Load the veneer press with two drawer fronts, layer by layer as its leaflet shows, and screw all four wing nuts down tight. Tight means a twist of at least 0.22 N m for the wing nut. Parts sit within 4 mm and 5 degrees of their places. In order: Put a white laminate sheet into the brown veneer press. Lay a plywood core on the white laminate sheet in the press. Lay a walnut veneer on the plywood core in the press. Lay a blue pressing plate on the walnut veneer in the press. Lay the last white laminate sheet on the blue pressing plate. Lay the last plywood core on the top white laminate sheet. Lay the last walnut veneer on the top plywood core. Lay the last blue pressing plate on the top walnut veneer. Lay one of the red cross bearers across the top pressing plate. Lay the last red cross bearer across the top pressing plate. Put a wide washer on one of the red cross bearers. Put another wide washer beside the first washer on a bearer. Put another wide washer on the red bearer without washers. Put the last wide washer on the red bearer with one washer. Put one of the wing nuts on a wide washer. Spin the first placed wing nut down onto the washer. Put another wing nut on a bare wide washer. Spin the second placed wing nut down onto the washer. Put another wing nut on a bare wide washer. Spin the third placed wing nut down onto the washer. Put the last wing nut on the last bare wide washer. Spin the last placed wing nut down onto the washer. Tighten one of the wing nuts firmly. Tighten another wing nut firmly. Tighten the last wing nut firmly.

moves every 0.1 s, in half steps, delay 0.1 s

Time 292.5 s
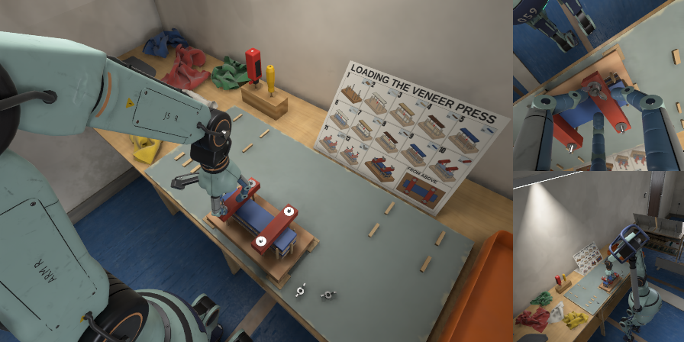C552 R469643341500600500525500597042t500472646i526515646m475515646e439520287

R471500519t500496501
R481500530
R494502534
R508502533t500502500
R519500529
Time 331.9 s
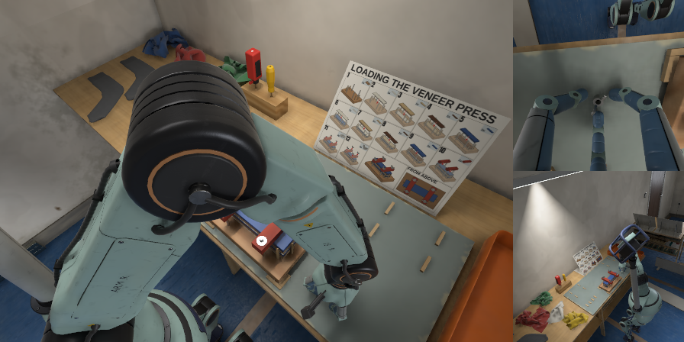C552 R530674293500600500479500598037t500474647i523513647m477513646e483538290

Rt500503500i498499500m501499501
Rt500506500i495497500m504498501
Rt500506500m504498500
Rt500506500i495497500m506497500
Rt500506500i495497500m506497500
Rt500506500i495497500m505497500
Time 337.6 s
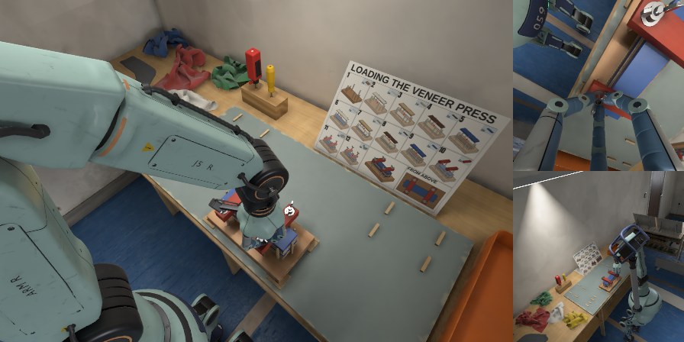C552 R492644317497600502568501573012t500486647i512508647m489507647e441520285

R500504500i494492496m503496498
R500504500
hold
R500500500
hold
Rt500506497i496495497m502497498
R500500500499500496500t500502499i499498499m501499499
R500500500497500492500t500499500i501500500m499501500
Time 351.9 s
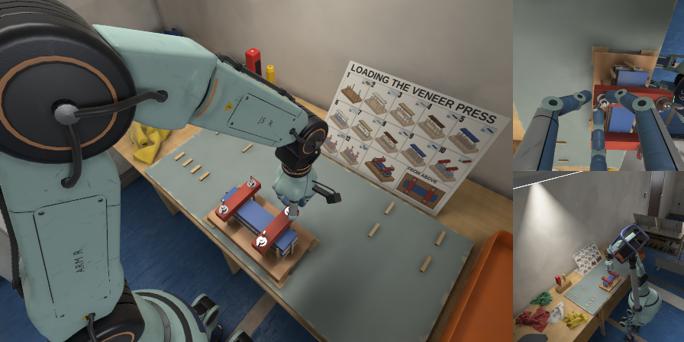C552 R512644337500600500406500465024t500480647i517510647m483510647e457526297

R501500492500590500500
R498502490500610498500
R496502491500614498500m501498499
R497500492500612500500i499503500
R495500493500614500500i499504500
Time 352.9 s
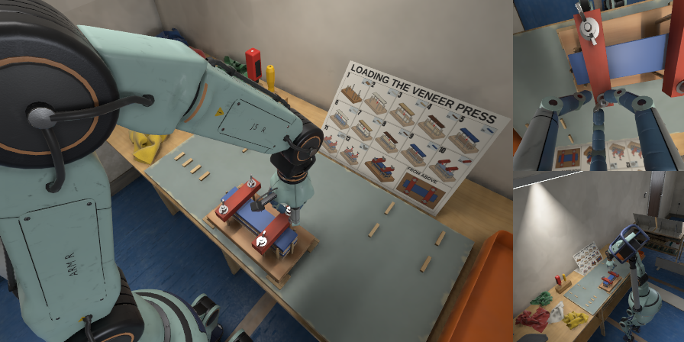C552 R509644333500600500501500600024t500480647i517508646m482511647e455525295

R491500506500614500500i499506501m503497499
R491500508500614500500i499507501
R493500507500616498500m503497498
R495500509500614498500
R498500511502614500500m503496498
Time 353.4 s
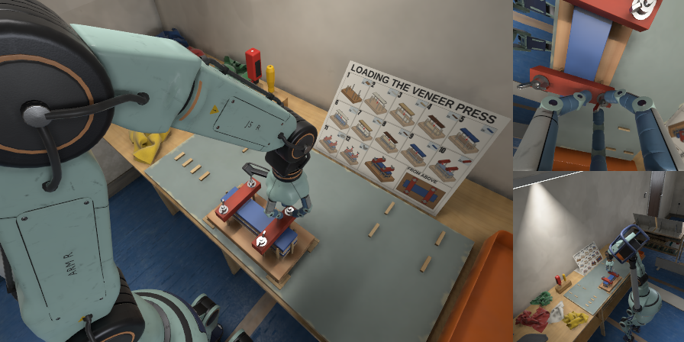C552 R507644335500600500592500539024t500480647i517509646m482511647e454525296

R500500510502616500500
R502500510500614498500i500507501m504496498
R504500509500612498500
R506500509500616500500
R507500507502616500500m505495498
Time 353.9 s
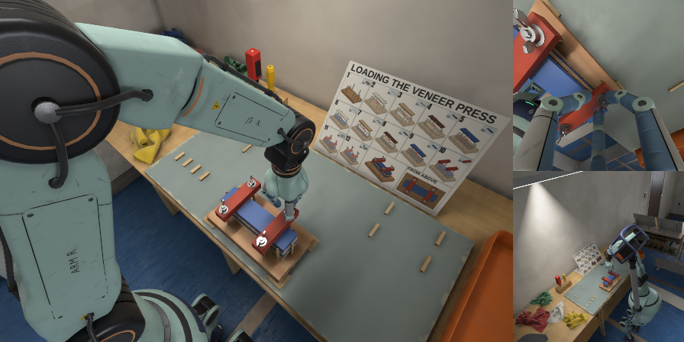C552 R507644337500600500585500447025t500480647i517510646m482511647e454525297

R509500505502616498500i500506501
R509500505500614498500
R511500502500608500500i500506501
R508500501500584500500
R504500499500554500500m505494497
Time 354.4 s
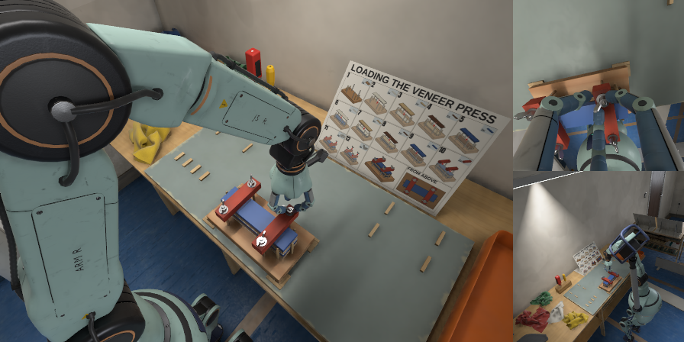C552 R509644338500600500494500400025t500480647i517510647m482511647e456526298

R504500499500538500500i500505501
R504500499500534498500
R504500499500534498500m505494497
R502500500500536500500
R504500497500536500500i499506500m505492497
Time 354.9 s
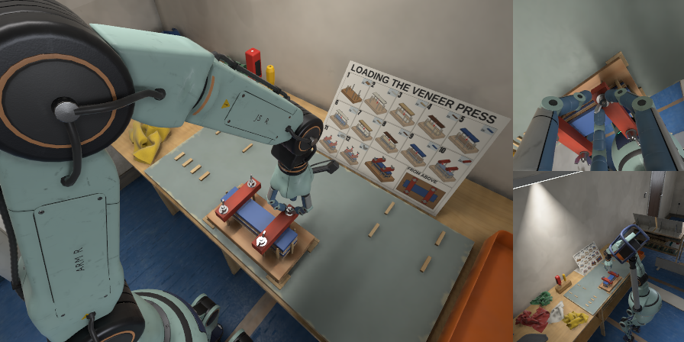C552 R510644338500600500464500407026t500480647i519509647m482513647e457526298

R504502497500534500500i498508500m505490497
R502502500500524500500m506489496
R500500500500512500500m506487496
R500500500500506500500m507486496
R500500500500506500500
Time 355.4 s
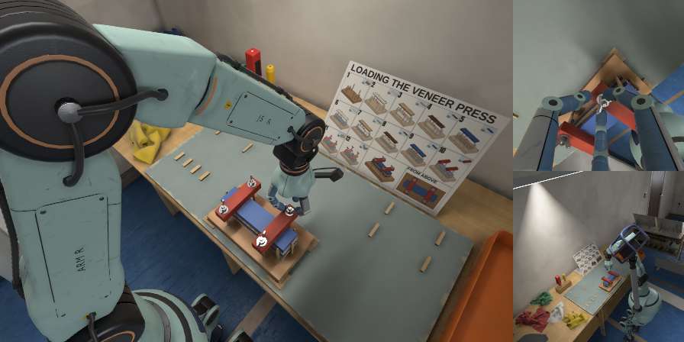C552 R511644338499600500446499416027t500480647i519505646m482516647e457526298

Ri497512501m507485495
Ri497513501m507484495
Rm508483494
Ri497514501m508482494
Ri497515501
R500502500500510498500i496515501m508481494
R502502500500516498500i496516501m508480493
hold
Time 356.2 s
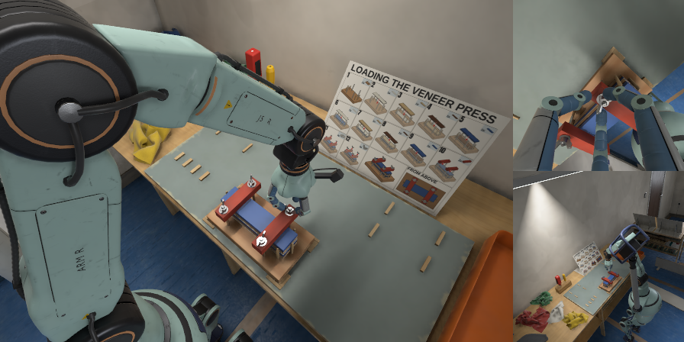C552 R511644338500600500443499418027t500480647i520504646m482516647e457526298

R500500500502506500500i494520500m509478492
Ri494522501
Ri494522500m509477491
R500502500500496500500i494523500m509476491
R496502503500456500500i493524500m510475491
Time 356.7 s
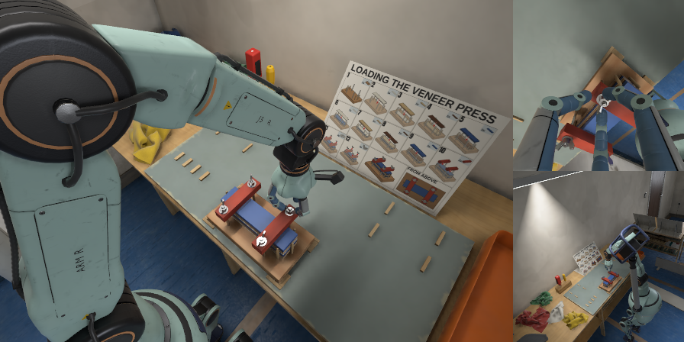C552 R511644338500600500441500420027t500480647i520504646m483516647e457526298

R492500503500412500500i493525500m510475491
R490500502500390500500m509474490
R490502500500386500500i494520499
R490500500500386500500
R491498497500386502500i495516499m507484492
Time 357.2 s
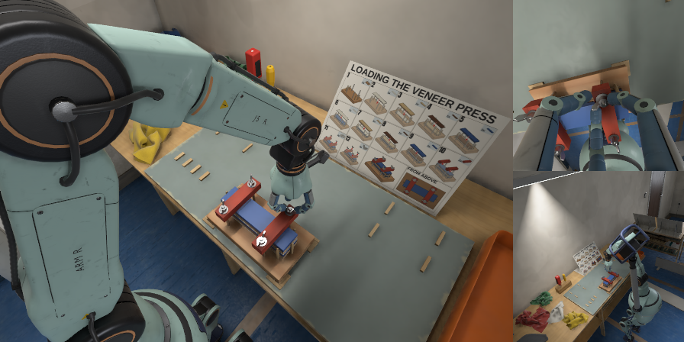C552 R509644338500600500515500401023t500480647i515516646m483503645e456526298

R493498493500384502500i496510499m507492494
R494496491500386502500i498502500m505500498
R495488493500396500500i502490501m498512505
R497482494500406500500i504485501m494517508
R499478492500414502500i504486500m492514506
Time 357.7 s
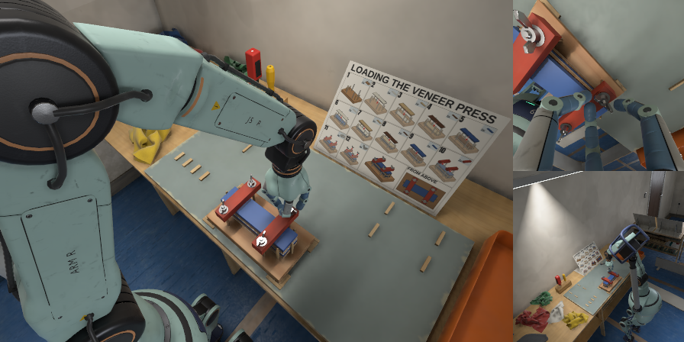C552 R507643337500600500593500464025t500480647i512527646m490493640e454525296

R501476494500416502500i502491500m495510504
R495482497500408500500i502493500
R486490500498400500500
R472492503498396500500m500501500
R462492503500394502500
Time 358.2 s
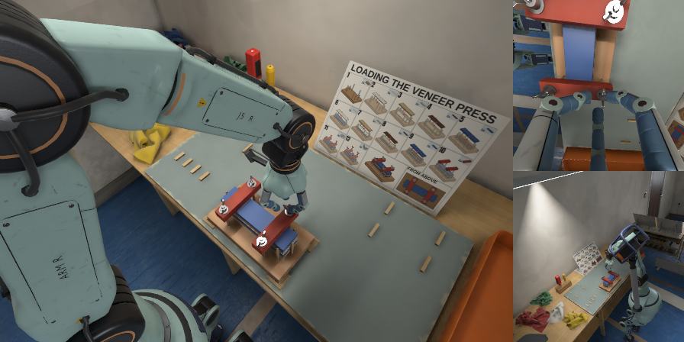C552 R505638335500600500588500547024t500480647i517511647m483509647e450523293

R452494502500392502500
R446494506500396500500
R440494507498396500500
R434496506498394502500
R432498506500394502500
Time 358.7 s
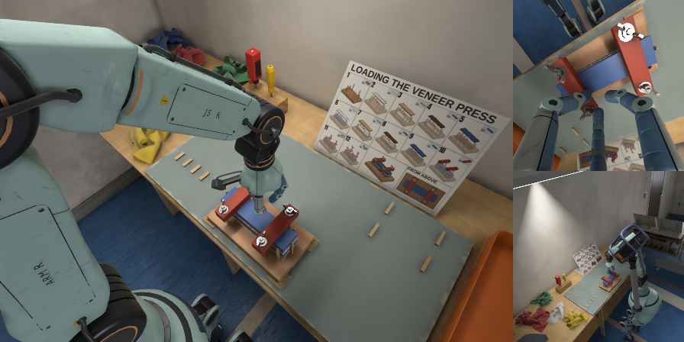C552 R492636337501600500510500600024t500480647i517510647m483510647e443520288

R434498506500396502500
R438500505498394502500
R442502504498396502500
R448504505500396502500
R458504503500396502500
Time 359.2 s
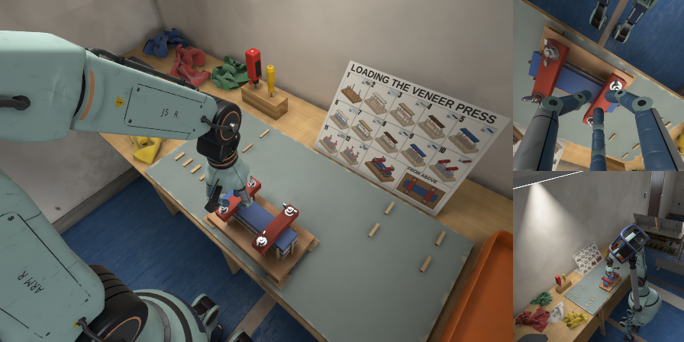C552 R474636338500600499422501562024t500480647i517510647m483510647e437519282

R470506501500394502500
R482506503500402502500
R492502501500440502500
R496500501
hold
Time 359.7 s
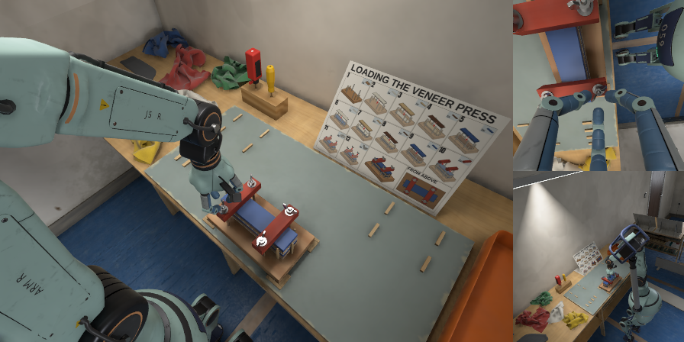C552 R467637339500600500402500483024t500480647i517510647m483510647e436518281

R500500500500500500500
hold
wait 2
R511504504500474500500
R518508507500448500500
R514510508500440500500
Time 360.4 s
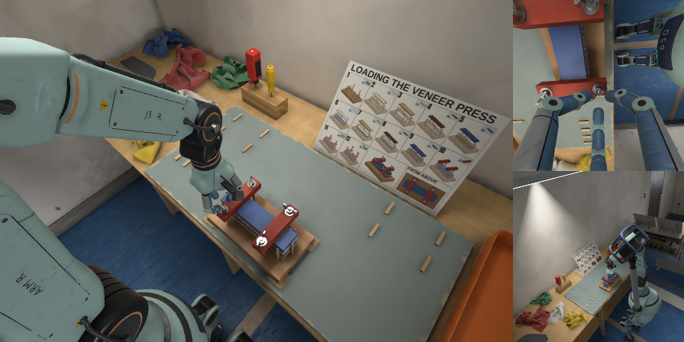C552 R468638339500600500403500474024t500480647i517510647m483510647e436519281

R503510506500442500500
R498514502500464500500
R498520500
R500522500500504500500
R502518498500516500500
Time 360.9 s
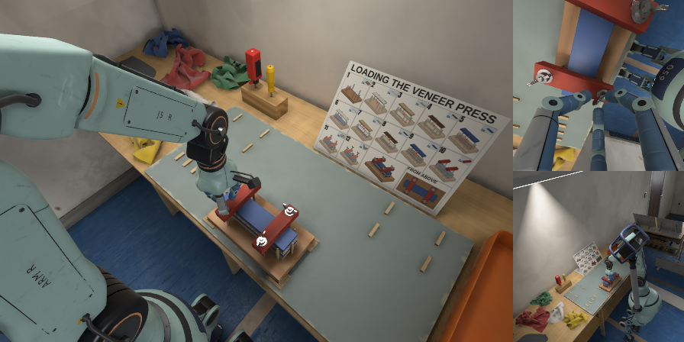C552 R469641340500600500420500439024t500480647i517510647m483510647e438519285

R503510495500550500500
R503504493500586498500
R501500492500604498500
R501500492502604500500i499502500
R499500492502604500500
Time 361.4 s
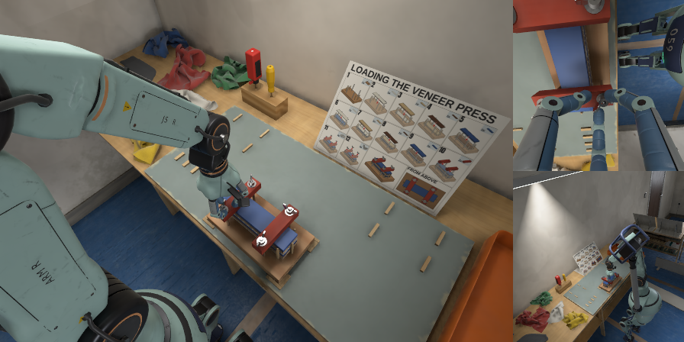C552 R470644339500600500400500500024t500480647i518508647m482511647e439519286

R496500491500604500500i499503500
R495502493498604500500
R495500493500604500500i499503500m501498499
R493500495500604498500i499504500
R491500497500606500500
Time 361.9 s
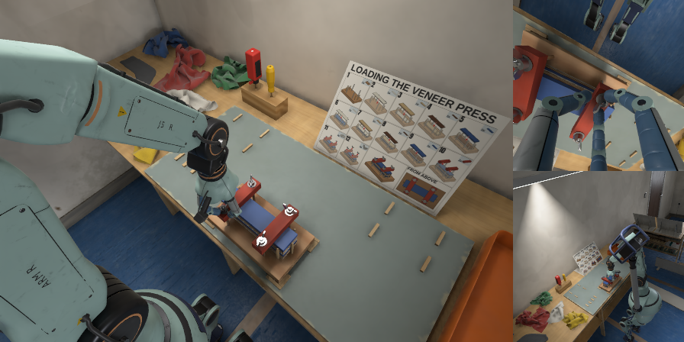C552 R469644337500600500436500577024t500480647i518508646m482511647e438519284

R491500497500604500500i499504500m501497499
R492500499500604500500
R492500501500604500500m502497499
R492500503500608500500i499504501
R493500505500606500500
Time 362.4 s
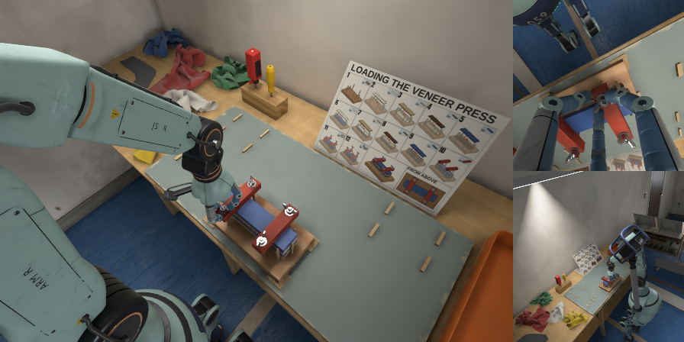C552 R466644337500600500537500593025t500480647i518509646m482511647e438519284

R493500505500590500500
R500500500500512500500i499505500
R505500495500430500500m502496498
R507498495500392500500
R510494498500384500500i500501500m500501500
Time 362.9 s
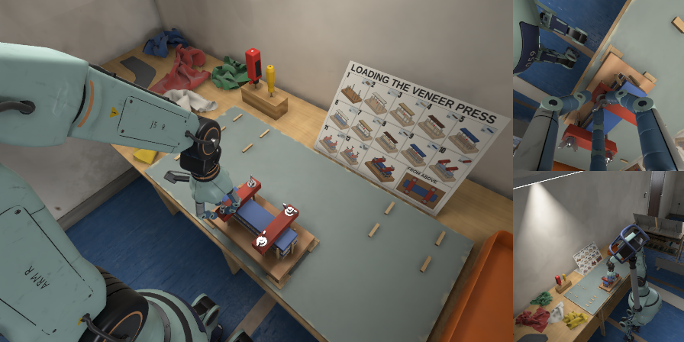C552 R466644337500600500547500588024t500480647i517513647m483508646e437519283

R510488500500382502500i501497500
R510482500500382500500m499502501
R511482502500382500500i500497500
R509484505498382500500
R508490509498384500500
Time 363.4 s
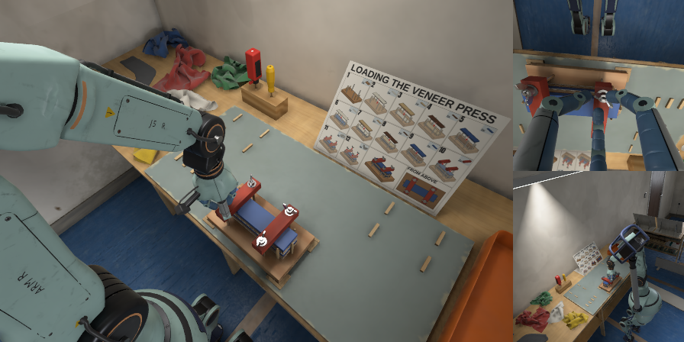C552 R469641337500600501453499588024t500480647i518511647m483509646e436519282

R506498509500390500500
R504500509500388500500
R501500508500390500500
R499500508500392500500
R497502509500392500500
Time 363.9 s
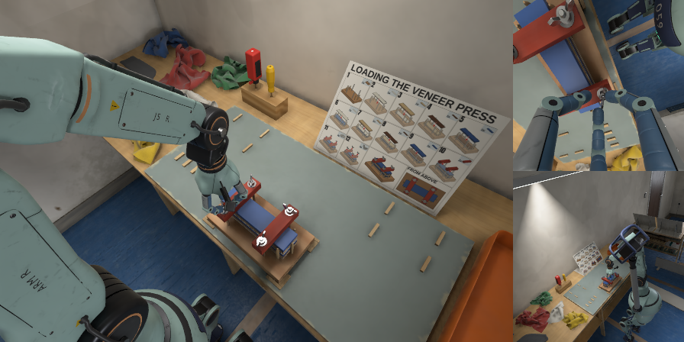C552 R470639339500600500400500503024t500480647i517510647m483510646e437519283

R495502509500390500500
R495502507500398500500
R496510503500438500500
R498518500
R500520500500502500500
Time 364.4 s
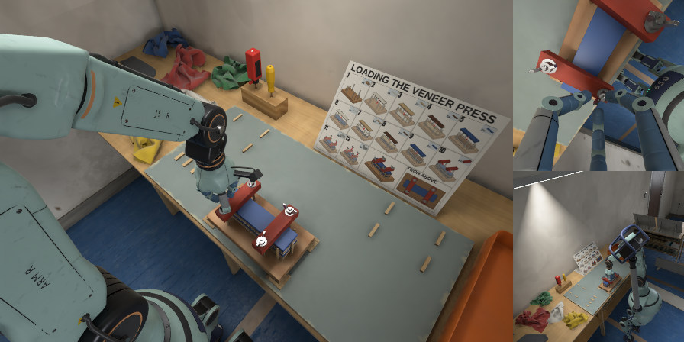C552 R469641341500600500435500424024t500480647i517510647m483510646e438519285

R502518500500510500500
hold
R500504500
hold
R500500500
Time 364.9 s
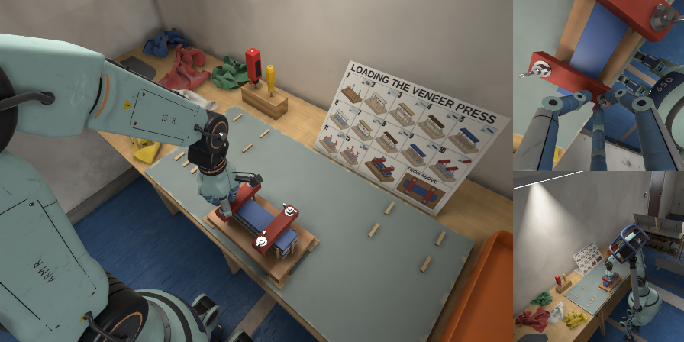C552 R469644341500600500432500427024t500480647i517510647m483510646e440520287

R500500500500508500500
R502500498500548500500
R505500493500590500500
R505500491500610500500
R502500489500614500500i499504500
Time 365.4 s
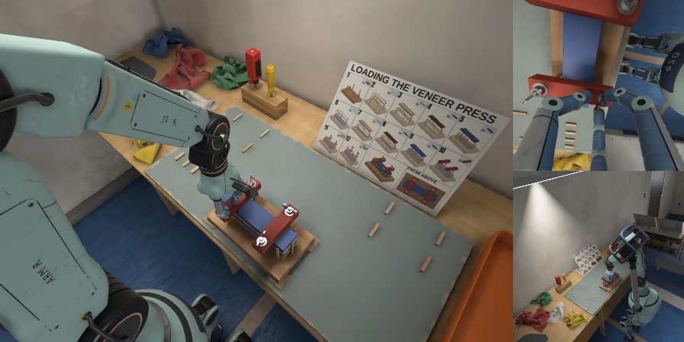C552 R470644340500600500403500474025t500480647i518507647m482512647e439520287

R498500490500614498500
R496500491500614498500i499505500m502497500
R497500492500614500500
R495500493500612500500i499506500m502496499
R493500493500612500500i498506500
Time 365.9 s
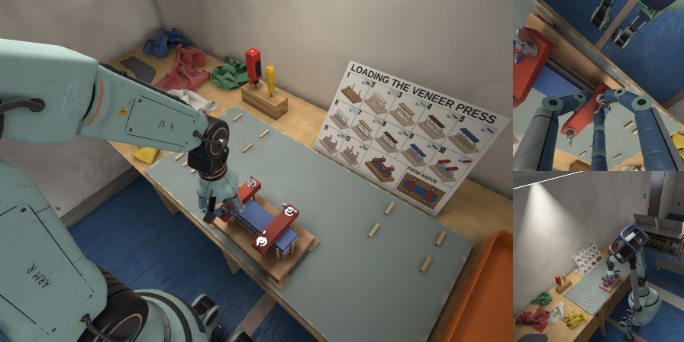C552 R469644337500600500423500564025t500480647i518508646m482512647e439519285

R491500495500614500500i498506500
R489500498500616500500m502496498
R490500500500614500500i498506500
R490500502500614500500m503495498
R491500504500616500500
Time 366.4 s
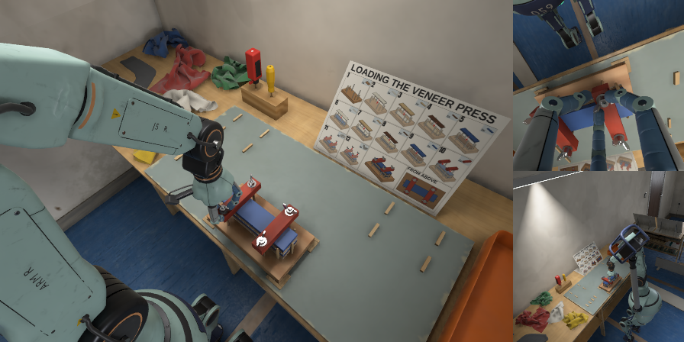C552 R467644336500600500518500598025t500480647i517509646m482511647e438519284

R493500505500614500500i499506501
R493500507500616500500
R495500509500614500500m503494499
R497500509502614500500
R500500510502616498500m504494498
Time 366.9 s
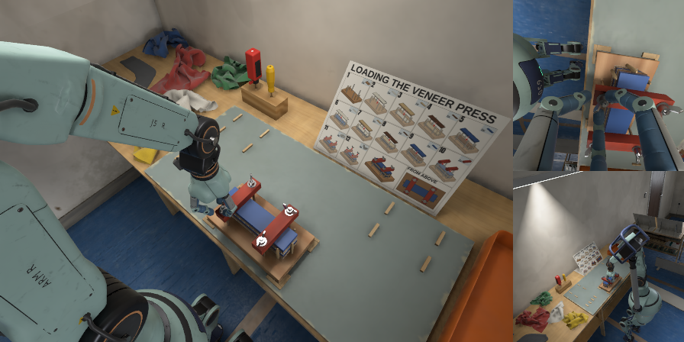C552 R465644338500600500595500532025t500480647i518510647m482511647e438519284

R500500510500616498500
R502500510500614500500
R505500507502614500500i498506500
R507500507502614500500
R507500505500608500500i497506500
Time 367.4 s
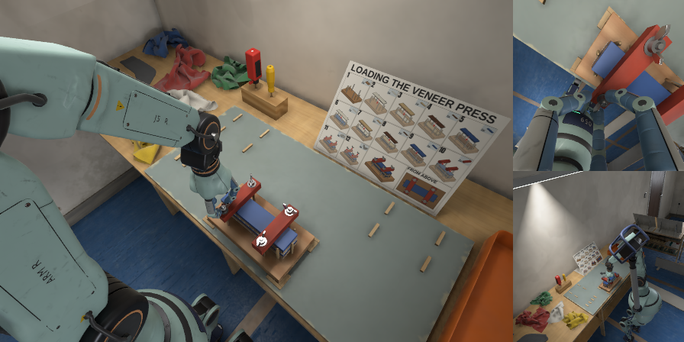C552 R466644341500600500573500432025t500480647i518510647m482511647e439519286

R505500503500580500500m504494497
R504500501500552498500
R502500502500540498500i497506500
R502500502500538500500
R504500499502536500500
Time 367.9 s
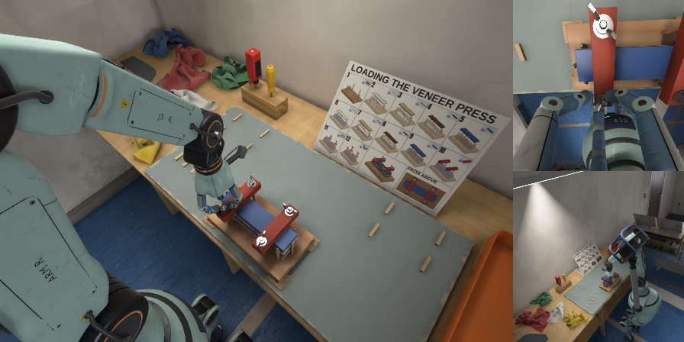C552 R467644341500600500518500402025t500480647i518510647m483511647e439520287

R504500499502534500500i496506499m504493497
R502500500500536500500i496508500
R502500500500534500500m505490497
R502500500500524500500
R500500500500512500500
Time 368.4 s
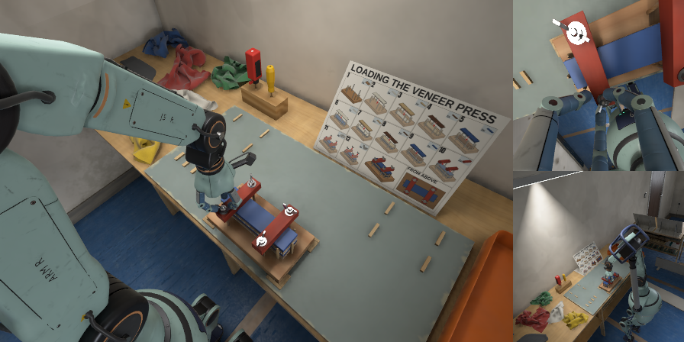C552 R468644342500600500491500400026t500480647i519505646m482515647e439520287

R500500500500506498500i495512500m506486496
R500500500500506498500i495513500
Rm506484495
Ri495514500m507484495
Ri495515500m507483495
Ri495516500m507482494
R498500500500504500500m507481494
R500500500500506500500i494517500m508480493
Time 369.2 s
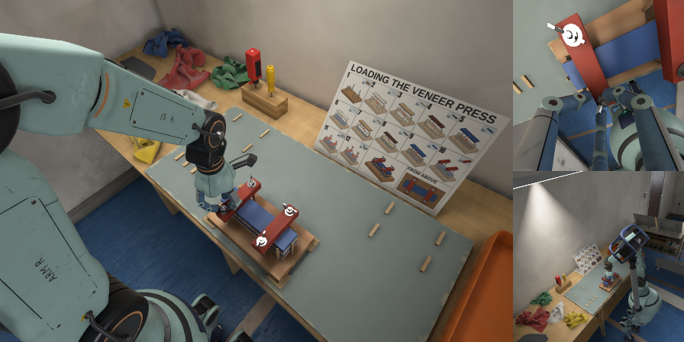C552 R468644342500600500488500401027t500480647i519505646m482516647e440520287

R500500498500510500500m508479493
Ri494518500
Rm508478493
Ri492522500m508477492
Ri492523500m509476492
R498500500500496500500i491524500
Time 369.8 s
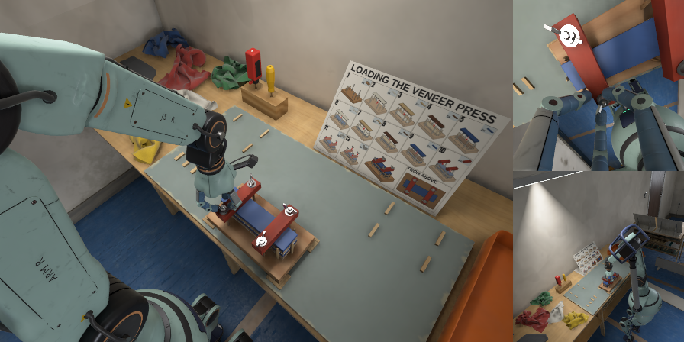C552 R468644341500600500485500401026t500480647i519504646m482515647e440520288

R494500499500456500500i491525499m509475491
R492500499502412500500i492523500m509474491
R489500498502390500500i491524499m509475490
R489500496500386500500
R491500494498386500500i493517498
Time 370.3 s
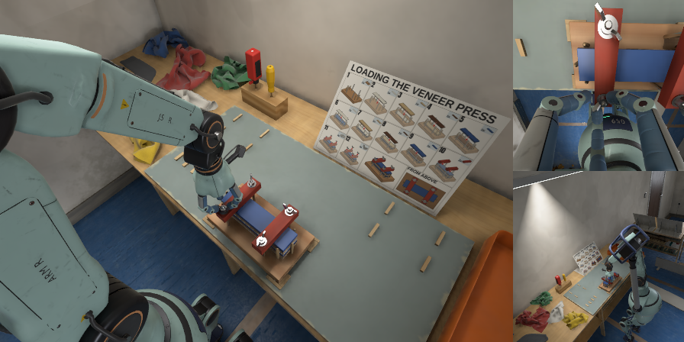C552 R466644341500600500541500409024t500480647i517514647m483506647e439520287

R492500491500384500500i495513498m508487492
R496498491500384502500i496508499m507493495
R500494490498384502500i498501499m503501498
R501488492498396500500i502491501m496513506
R501482492500404500500i505484501m494517507
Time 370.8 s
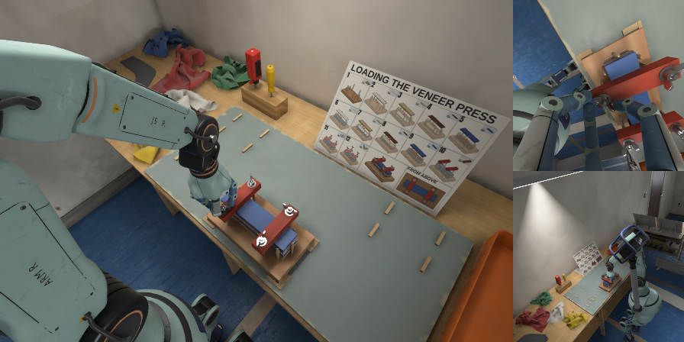C552 R465644339500600500600500493027t500480647i511528646m490491639e438519285

R503478493500412502500i505485501m493514507
R505476495500414502500m496509503
R509482503500406500500i502496500
R512488512498394500500
R522490522498388500500
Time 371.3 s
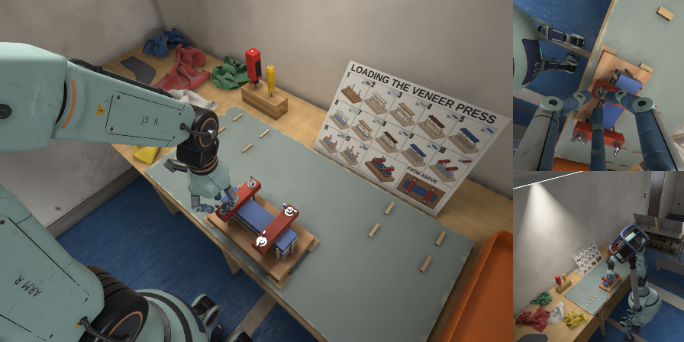C552 R466639338500600501569500572024t500480647i517511647m483509647e435518280

R532492533500386500500
R538494540500384500500
R542494543500384500500
R545496545500386500500
R543500545500386500500
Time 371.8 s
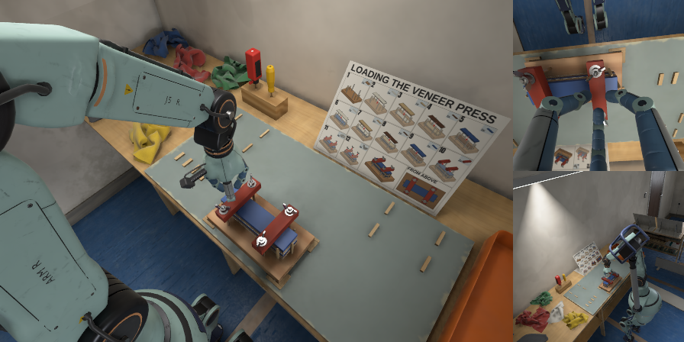C552 R474636347500600500471500596024t500480647i517510647m483510647e440520288

R538504540500384500500
R535504534500384500500
R525506526500386500500
R515506518502394500500
R508504509502432500500
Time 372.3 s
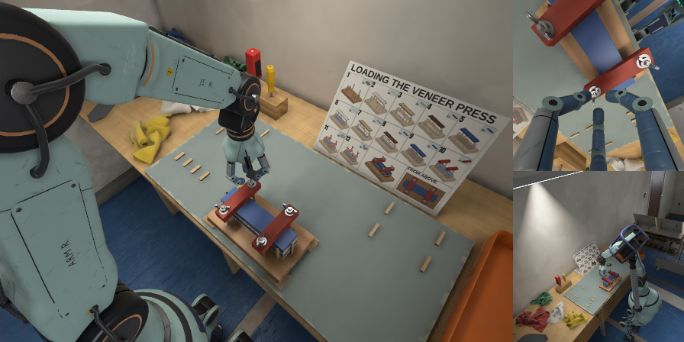C552 R484637357499600499402499520024t500480647i517510647m483510647e447523298

R502502502500476498500
hold
hold
hold
hold
hold
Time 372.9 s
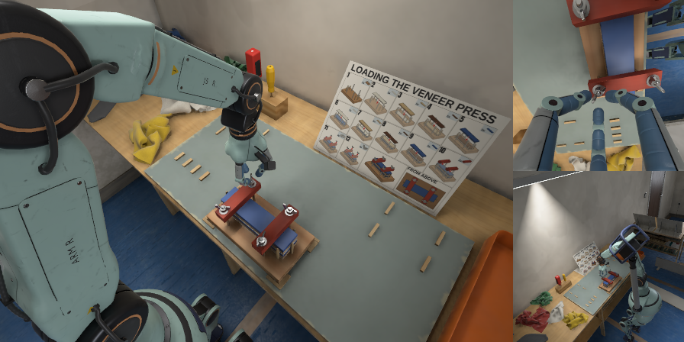C552 R485638358500600500401500490024t500480647i517510647m483510647e447524299

R509504505500466500500
R514506508500432502500
R510508508500420502500
R501510506500426500500
R499514504500454500500
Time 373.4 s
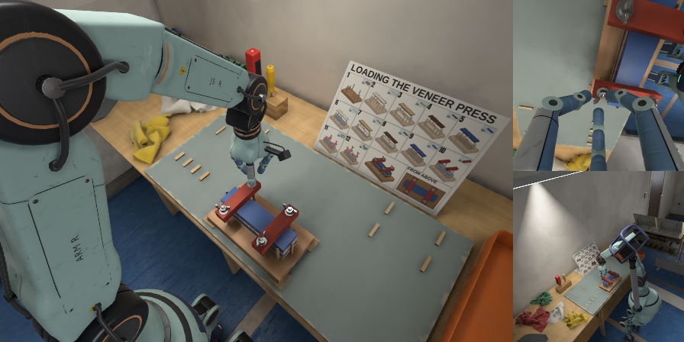C552 R487639359500600500419500441024t500480647i517510647m483510647e449525301

R498520500
R500520500500502500500
R500518500502510500500
hold
R500504498500504500500
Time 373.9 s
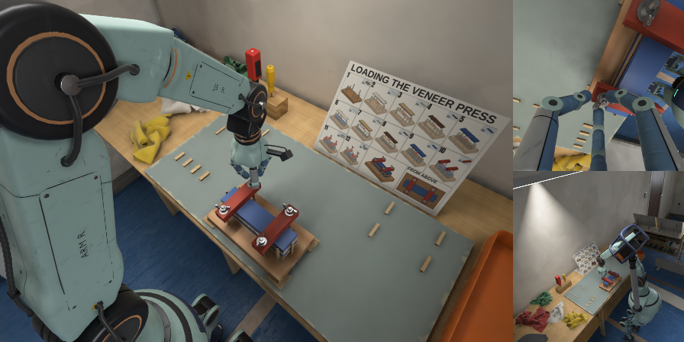C552 R487644360500600500421500438024t500480647i518510647m483510647e450526303

hold
hold
R502500500500510500500
R502500500500522500500
R502500498500526500500
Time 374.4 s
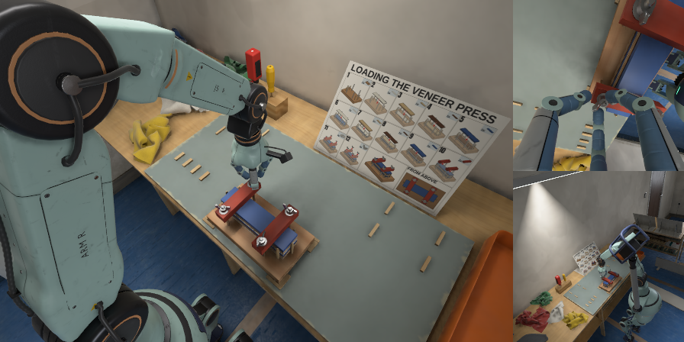C552 R487644359500600500418500443024t500480647i518510647m483510647e450526303

R500500498500526500500
R500500498500524500500
R500500498500520500500i499501500
R500500498500518500500i498502500
R500500498500518500500
